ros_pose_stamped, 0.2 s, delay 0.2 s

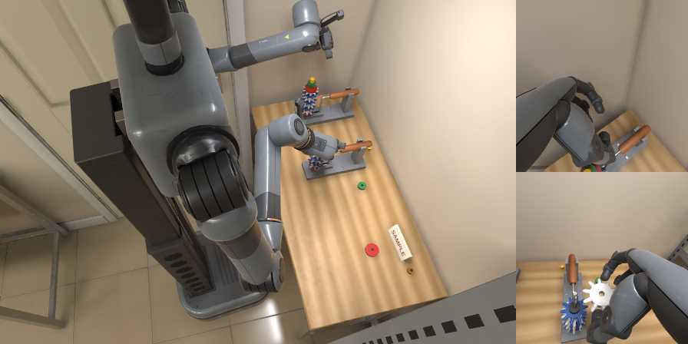R 420 11 235, 18 38 -90, 82 -57 -7, 30, tips 17 16 108, 27 78 110, 6 45 63, -13 42 57. L 566 315 299, 35 -35 -87, -33 -91 23, 17, tips 17 -23 108, 26 -69 109, 6 -44 75, -13 -40 66. Base. Camera 72 -495 1129, 13 47 -87, 95 -30 -2
right_pose: {position: {x: 0.4199, y: 0.0106, z: 0.2351}, orientation: {x: -0.868, y: -0.446, z: -0.174, w: 0.132}}
right_gripper: {position: 0.0295}
right_thumb: {thumb_x: 0.0168, thumb_y: 0.0155, thumb_z: 0.1084}
right_index: {index_x: 0.0268, index_y: 0.0782, index_z: 0.1095}
right_middle: {middle_x: 0.0056, middle_y: 0.0448, middle_z: 0.0634}
right_ring: {ring_x: -0.0135, ring_y: 0.0421, ring_z: 0.0567}
left_pose: {position: {x: 0.5665, y: 0.3154, z: 0.2990}, orientation: {x: 0.956, y: -0.140, z: 0.206, w: 0.151}}
left_gripper: {position: 0.0165}
left_thumb: {thumb_x: 0.0175, thumb_y: -0.0233, thumb_z: 0.1076}
left_index: {index_x: 0.0260, index_y: -0.0689, index_z: 0.1088}
left_middle: {middle_x: 0.0056, middle_y: -0.0438, middle_z: 0.0750}
left_ring: {ring_x: -0.0131, ring_y: -0.0401, ring_z: 0.0662}
base: {forward: 0.0000, left: 0.0000, turn_left: 0.000}

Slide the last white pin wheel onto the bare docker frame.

right_pose: {position: {x: 0.4263, y: 0.0226, z: 0.2334}, orientation: {x: -0.866, y: -0.445, z: -0.181, w: 0.135}}
right_gripper: {position: 0.0143}
right_thumb: {thumb_x: 0.0198, thumb_y: 0.0255, thumb_z: 0.1064}
right_index: {index_x: 0.0258, index_y: 0.0672, index_z: 0.1055}
right_middle: {middle_x: 0.0056, middle_y: 0.0449, middle_z: 0.0634}
right_ring: {ring_x: -0.0135, ring_y: 0.0431, ring_z: 0.0567}
left_pose: {position: {x: 0.5663, y: 0.3147, z: 0.2995}, orientation: {x: 0.956, y: -0.141, z: 0.207, w: 0.151}}
left_gripper: {position: 0.0167}
left_thumb: {thumb_x: 0.0173, thumb_y: -0.0230, thumb_z: 0.1076}
left_index: {index_x: 0.0265, index_y: -0.0690, index_z: 0.1088}
left_middle: {middle_x: 0.0056, middle_y: -0.0438, middle_z: 0.0751}
left_ring: {ring_x: -0.0133, ring_y: -0.0401, ring_z: 0.0663}
base: {forward: -0.0001, left: 0.0000, turn_left: 0.000}
